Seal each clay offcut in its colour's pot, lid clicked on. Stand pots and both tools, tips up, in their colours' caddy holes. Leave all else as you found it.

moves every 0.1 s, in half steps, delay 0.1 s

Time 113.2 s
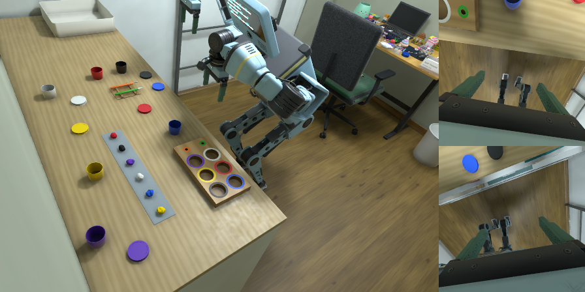C544 R487644586501600499450501586110e515606656 L520667493500600499449500586110e579633448

hold
R500496500 L500496500e496506498
R502484502e506482500 L502484500e488512498
R504470502e510468502 L502470502e486506500
R502458502e510456500 L502458502e486496504
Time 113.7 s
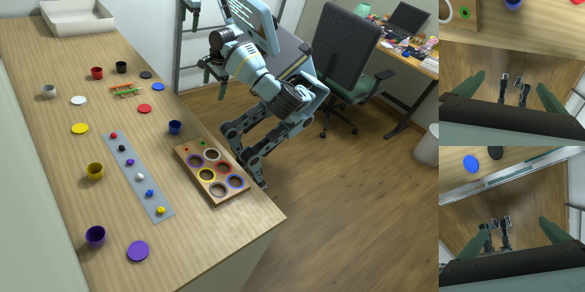C544 R487641586501600499450501586110e517602656 L520663494500600500449500586110e577634448

R500450500500500502500e510450498 L502448500e488486506
R500448500e510450496 L500448498e490480508
R500452500e508454496 L500454500e492478508
R500460500e506456498 L498462500498500502500e496476506
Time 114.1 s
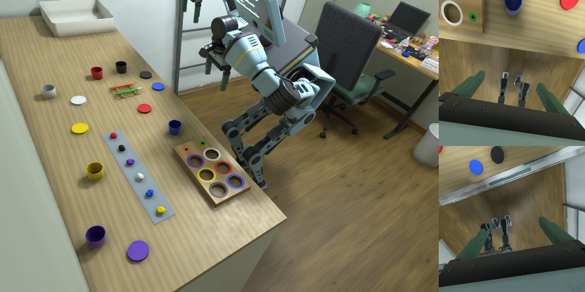C544 R487630587500600499449500586110e519591655 L521652494500600499449500586110e574630450

R500460500e506456498 L498460500e498472506
R500460500e506458498 L500458500500500500500e500468508
R500460498e504460498 L500460500e502466506
R498462498e504460498 L500464500e502466506
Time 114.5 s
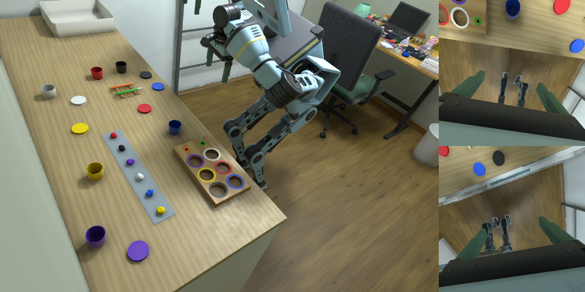C544 R487621586500600499450501586110e520582655 L521643494499600499449500586110e574623451

R498462500e504460498 L498462500e504462506
R500462500e504460498 L498462500e504460506
R500462500e504460498 L500462500e504460504
R498464498500500498500e502462498 L500466500e504462504
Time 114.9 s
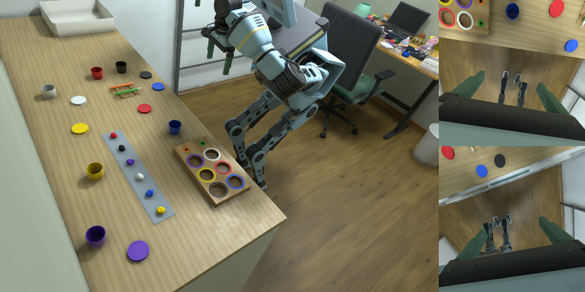C544 R487612586500600499450500586110e521573654 L520635494499600499449501586110e575615453

R498472498e500464498 L498472498e504466502
R498486498e498476500 L498486498e502480500
L500498498502500498500
L500502500
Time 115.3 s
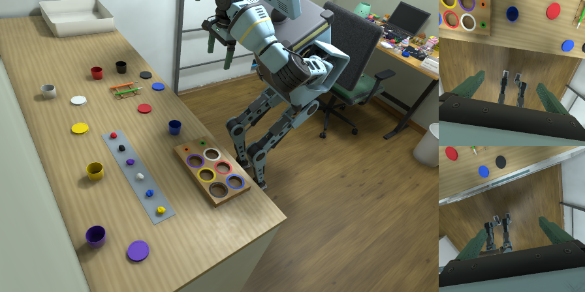C544 R487609586501600499450501586110e520568654 L520631493500600500449500586110e576610453

L500498500500500500500
hold
hold
B502500503
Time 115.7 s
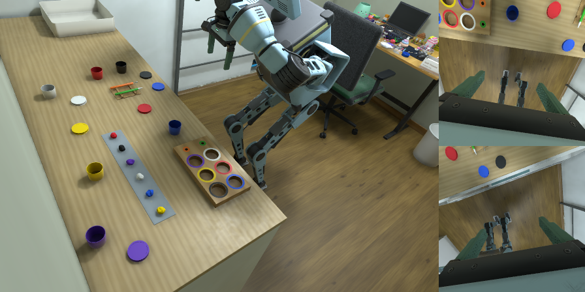C544 R487609586501600499450501586110e520568654 L520631493500600500449500586110e576610453

B507499512
B516499526
B524499540
B531499552
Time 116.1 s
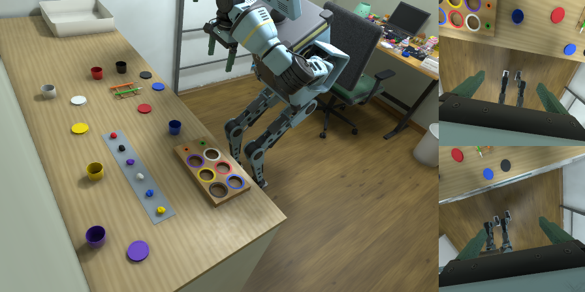C544 R483608578500600499445501584110e515568649 L521631487500600499445500583110e578610450

B537498560
B541498567
B544499573
B545499575
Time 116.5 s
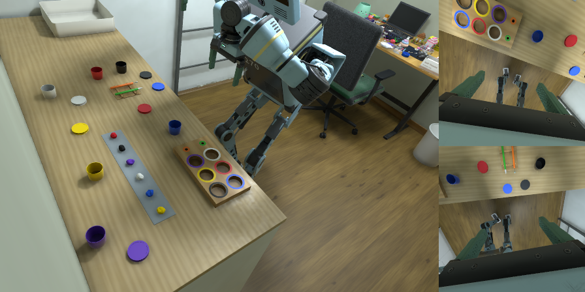C544 R471609546501600500430501572110e491568624 L525631463500600499430500571110e587610439

B545499574
B542499570
B538499565
B533499556
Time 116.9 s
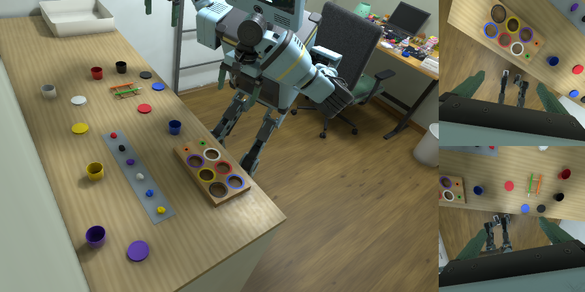C544 R465609505501600500416501555110e468568586 L537631437500600500416500554110e603610427

B527499545
B520499533
B512499520
hold
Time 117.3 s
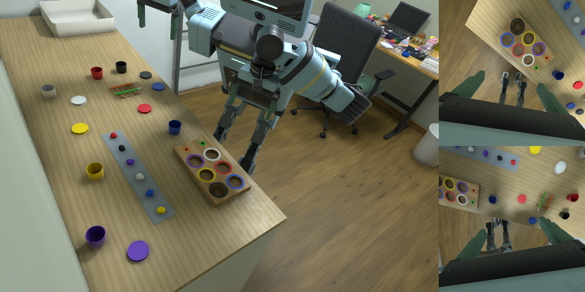C544 R466609481501600500410501544110e457568557 L546631423500600500410500543110e615610421

hold
R492516494500500500460e484512490 B500500500
R482538480500500500460e466528480
R468564464500500500460e454544468
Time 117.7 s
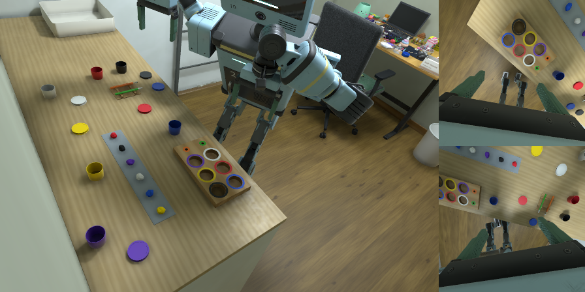C544 R466611481501600500410501543099e456569556 L547631424500600499410500543110e615610421

R460580458500500500460e458544464
R458588456500498500465
R458588454
R458590452
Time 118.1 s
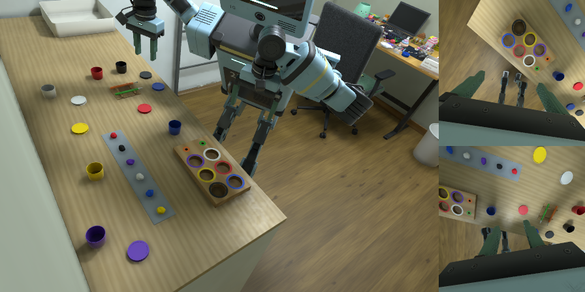C544 R456631470501600501409501543042e446579546 L546631423500600500410500543110e615610421

R456592452
R456592452e472550456
R456590452e472554454
R458592452498498500500e482546454
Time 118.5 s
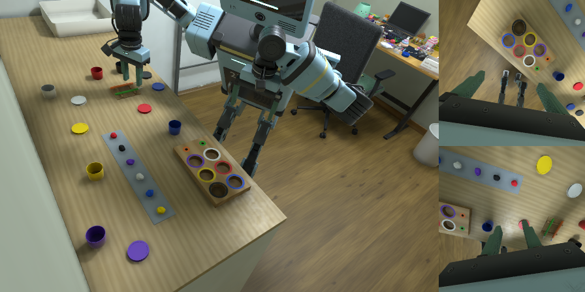C544 R446651460501600501410500543042e441589536 L546631423500600500410500543110e615610421

R458590452e490542452
R458592454e488552452
R460590454498500502500e486562454
R464590458
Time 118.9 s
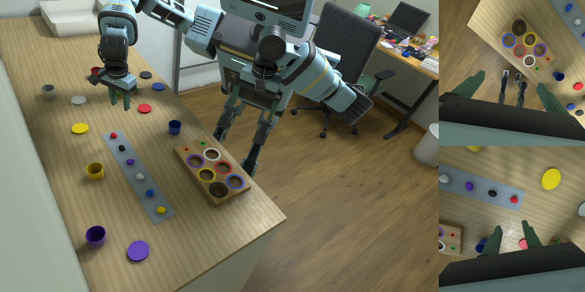C544 R439669451501600500409501542042e439596528 L546631423500600500410500543110e615610421

R470584466e494554464
R482560478e492548478
R490538490e492534492
R496518498
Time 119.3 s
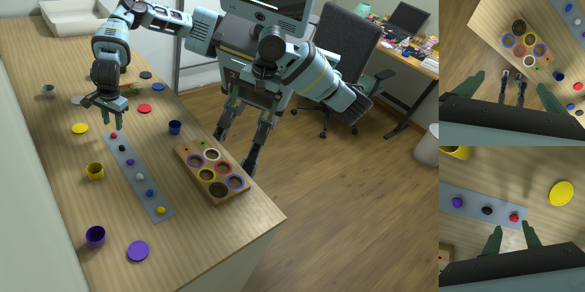C544 R433684445500600500409500542042e437609520 L546631423500600500410500543110e615610421

hold
hold
hold
R500514504
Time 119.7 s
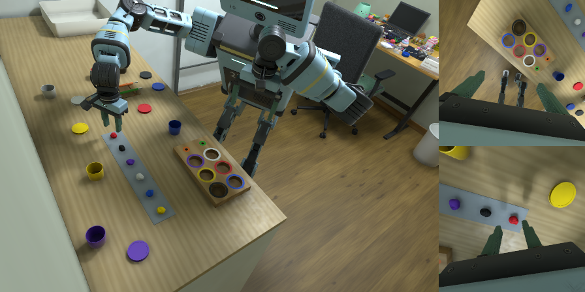C544 R433686445500600500409500542042e437610520 L546631423500600500410500543110e615610421

R500528506
R498540508
R498546508
R500538504
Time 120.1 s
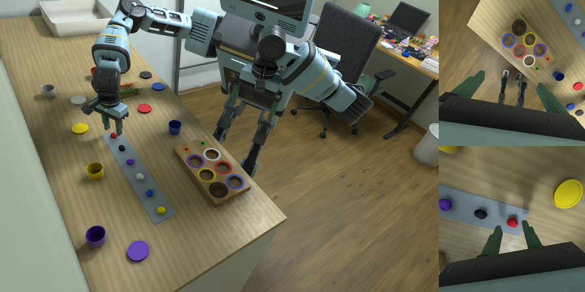C544 R433694447500600500409500542042e436613520 L546631423500600500410500543110e615610421

R502524500
R500510500
hold
R500500500
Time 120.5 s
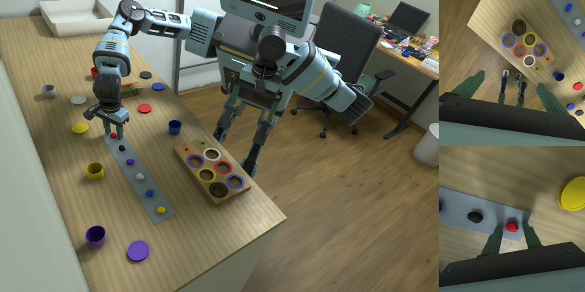C544 R433697447500600500409500542042e436615519 L546631423500600500410500543110e615610421

R500500500500498500469
hold
R500500500
hold
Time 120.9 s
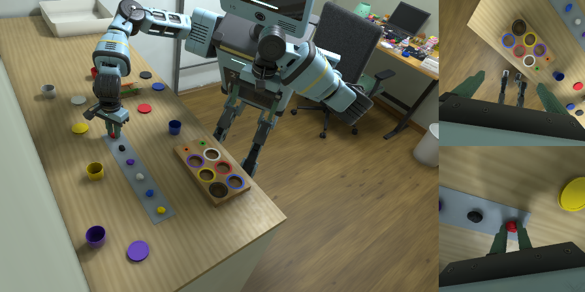C544 R433697447500600500409500541017e435615519 L546631423500600500410500543110e615610421

R500500500500502500493
hold
R500502500
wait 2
R500482502500500500507
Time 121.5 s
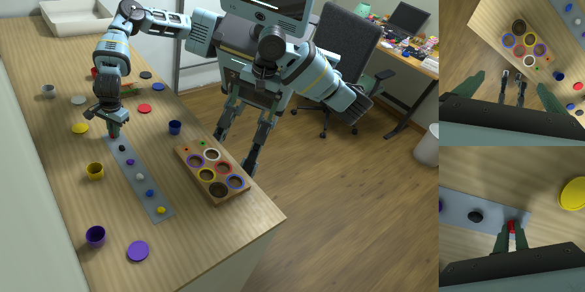C544 R433697447500600499409500542013e436615519 L546631423500600500410500543110e615610421

R498458506
R488438524500502500500
R476434550502504500500
R466450574500506500500
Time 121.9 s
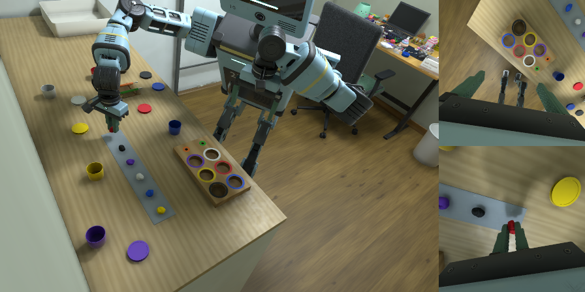C544 R432689449500600499409500542013e435611523 L546631423500600500410500543110e615610421

R458470590500508500500
R454486596502508500500
R454494598502508498500
R456498598502508500500
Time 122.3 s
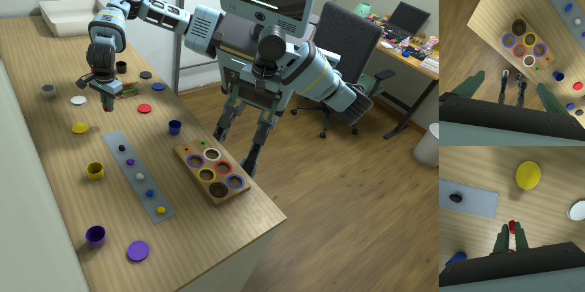C544 R422681470500600500412500548013e429610548 L546631423500600500410500543110e615610421

R454500600500508500500
R454500598500510500500
R454502598502510500500
R454500598502508500500
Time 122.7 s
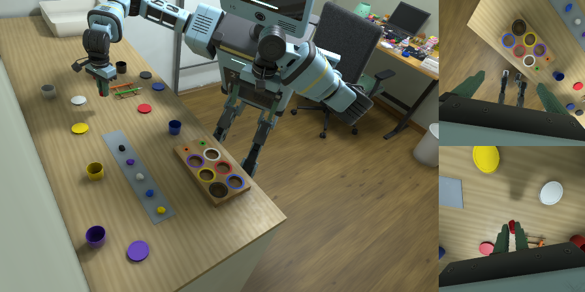C544 R413681491500600499416501553013e428618569 L546631423500600500410500543110e615610421

R454500598502508500500
R454500600502508500500
R454502598502508500500
R454502600502508500500e524578558
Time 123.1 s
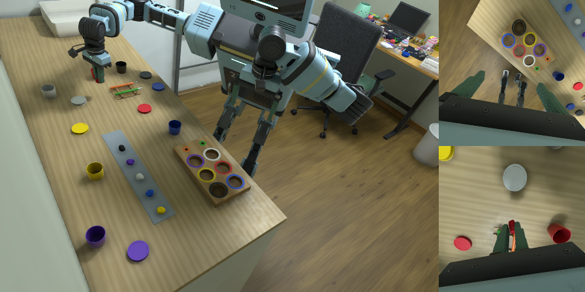C544 R403681512501600499419501558013e431635586 L546631423500600500410500543110e615610421

R454500598502508500500e526566548
R456500594502508500500e524552538
R462500582502506502500
R472498562502504502500
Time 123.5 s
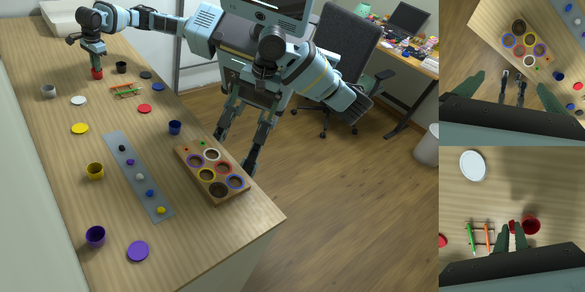C544 R395681530501600499422501562013e435645593 L546631423500600500410500543110e615610421

R482498538
R490498518
hold
hold
